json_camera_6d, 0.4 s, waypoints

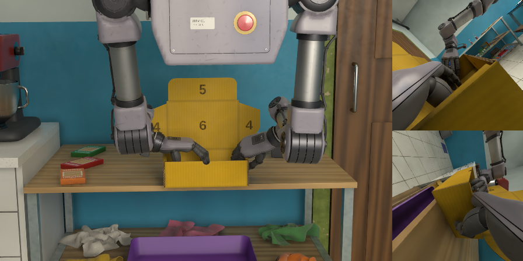R 157 119 1856, -14 68 72, -99 -7 -13, 3, tips 13 50 119, 22 67 124, 5 68 124, -13 68 121, -36 86 110. L 3 123 1839, 50 83 26, -87 49 12, 37, tips 15 -20 124, 23 -72 125, 5 -72 125, -13 -72 122, -34 -73 109. Base. Camera 1309, -1 -98 -18
{"right": {"position": [0.157, 0.119, 1.856], "rotation": [0.035, 0.727, -0.685, -0.989, -0.071, -0.127], "gripper": 0.003, "thumb": [0.013, 0.050, 0.119], "index": [0.022, 0.067, 0.124], "middle": [0.005, 0.068, 0.124], "ring": [-0.013, 0.068, 0.121], "little": [-0.036, 0.086, 0.110]}, "left": {"position": [0.003, 0.123, 1.839], "rotation": [0.032, 0.288, -0.957, -0.866, 0.486, 0.117], "gripper": 0.037, "thumb": [0.015, -0.020, 0.124], "index": [0.023, -0.072, 0.125], "middle": [0.005, -0.072, 0.125], "ring": [-0.013, -0.072, 0.122], "little": [-0.034, -0.073, 0.109]}, "base": [0.000, 0.000, 0.000]}

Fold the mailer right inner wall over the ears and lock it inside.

{"right": {"position": [0.155, 0.128, 1.856], "rotation": [0.043, 0.725, -0.687, -0.988, -0.070, -0.135], "gripper": 0.000, "thumb": [0.020, 0.077, 0.103], "index": [0.021, 0.054, 0.120], "middle": [0.005, 0.059, 0.121], "ring": [-0.013, 0.062, 0.120], "little": [-0.037, 0.087, 0.110]}, "left": {"position": [0.003, 0.125, 1.837], "rotation": [0.032, 0.284, -0.958, -0.860, 0.496, 0.119], "gripper": 0.043, "thumb": [0.014, -0.015, 0.125], "index": [0.023, -0.072, 0.125], "middle": [0.005, -0.073, 0.125], "ring": [-0.013, -0.072, 0.122], "little": [-0.034, -0.073, 0.109]}, "base": [0.000, 0.000, 0.001]}
